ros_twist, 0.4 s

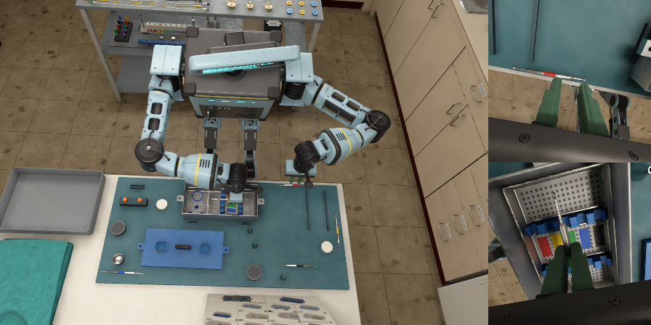R 447 31 89, 0 1 -100, 100 1 0, 6. L 390 263 164, 0 -1 -100, -2 -100 1, 21. Base. Camera 976 4 1358, -48 4 -88, -2 100 5

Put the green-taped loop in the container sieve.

right_twist: {linear: {x: -0.001, y: 0.002, z: -0.092}, angular: {x: 0.00, y: 0.00, z: 0.00}}
right_gripper: {position: 0.000}
left_twist: {linear: {x: 0.000, y: 0.000, z: 0.000}, angular: {x: 0.00, y: 0.00, z: 0.00}}
left_gripper: {position: 0.021}
cmd_vel: {linear: {x: 0.000, y: 0.000}, angular: {z: 0.000}}
